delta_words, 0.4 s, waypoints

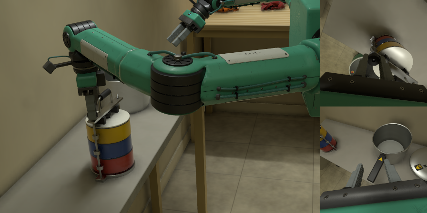R 17 451 1640, -73 64 -23, -30 1 95, 49. L -213 495 1138, 0 100 1, -11 -1 99, 26. Base. Camera 704, -3 39 92, 100 7 0

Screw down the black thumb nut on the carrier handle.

R right 0 L right 0 cw 50 tipleft 1 close 6 B500500500
